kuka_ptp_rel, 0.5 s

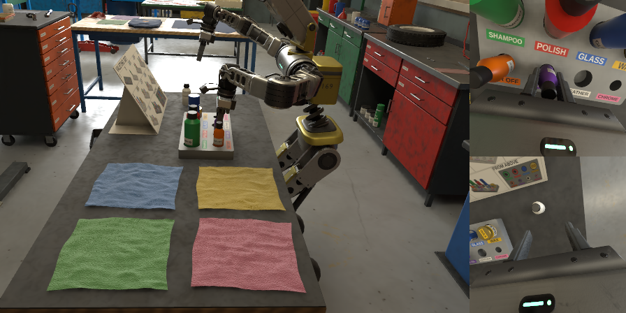R joints 113 53 -86 105 -83 99 -127, 453 -232 1044, 26 0 -97, 0 -100 0, 66. L joints 106 63 -102 130 87 -83 67, 372 221 894, 18 0 -98, -1 -100 0, 31. Torso joints 320. Base. Camera 422 1596 1474, -8 -89 -46, -100 6 6

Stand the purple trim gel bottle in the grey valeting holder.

R: PTP_REL {A1 0.06, A2 0.00, A3 0.03, A4 -0.01, A5 0.04, A6 0.06, A7 0.00}
L: PTP_REL {A1 -1.09, A2 0.06, A3 -2.09, A4 0.41, A5 -2.45, A6 1.98, A7 0.61}
L: GRIP(26.8)
